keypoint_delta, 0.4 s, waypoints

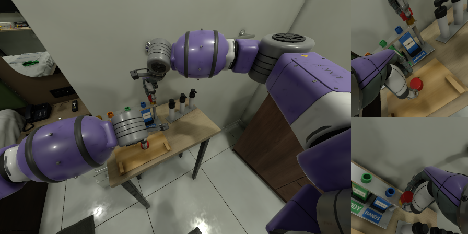R -108 307 441, 0 100 0, -48 0 88, 29, tips 15 25 124, 24 68 125, 7 69 125, -10 42 56. L -132 403 274, 0 100 0, 41 0 -91, 47, tips 15 -16 124, 24 -78 125, 6 -78 125, -10 -40 66. Base. Head -29 45. Camera 455, 0 70 71, 100 0 0

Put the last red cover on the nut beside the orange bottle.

R500500500493500512508500486t500514497i499494498m500493498r500500501 L499530500502500496499500504t500500500i500500500m500500500r500500500 B500500500
